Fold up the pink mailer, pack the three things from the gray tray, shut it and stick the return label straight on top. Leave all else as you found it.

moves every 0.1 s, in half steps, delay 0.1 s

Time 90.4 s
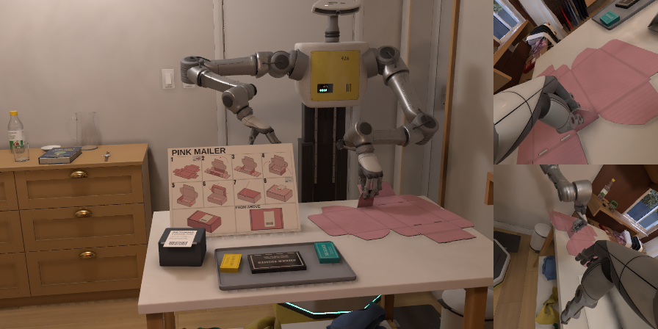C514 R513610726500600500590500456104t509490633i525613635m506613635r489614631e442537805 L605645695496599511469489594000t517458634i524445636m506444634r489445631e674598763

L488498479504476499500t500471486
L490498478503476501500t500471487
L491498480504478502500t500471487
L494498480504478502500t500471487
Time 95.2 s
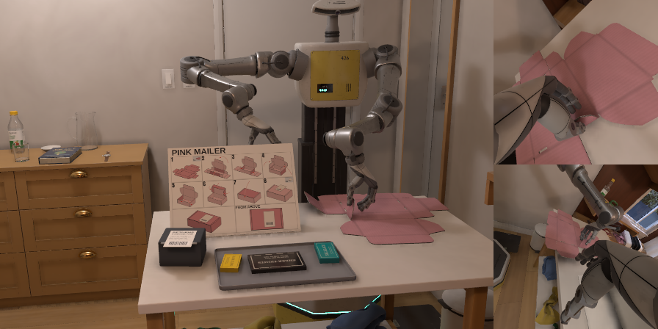C514 R513610726500600500590500456104t509490633i525613635m506613635r489614631e442537805 L592646673463593500407463497031t514474634i524427635m506427635r488429631e634576747

hold
Lr500496500
hold
Lt500499500
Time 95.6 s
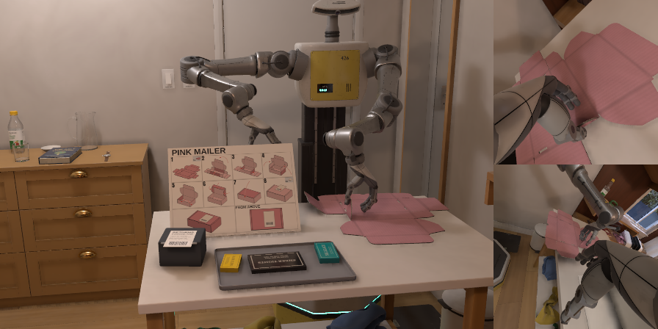C514 R513610726500600500590500456104t509490633i525613635m506613635r489614631e442537805 L592646673463593500407463497047t513482634i525419636m506418635r488418631e634576747

Lt500498500
hold
hold
hold
hold
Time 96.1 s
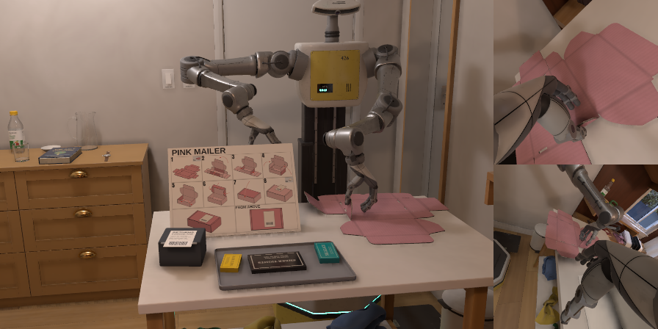C514 R513610726500600500590500456104t509490633i525613635m506613635r489614631e442537805 L592646673463593500407463497046t513481634i525419636m506418635r489418631e634576747

L503496505
hold
L503496505
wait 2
L502474503
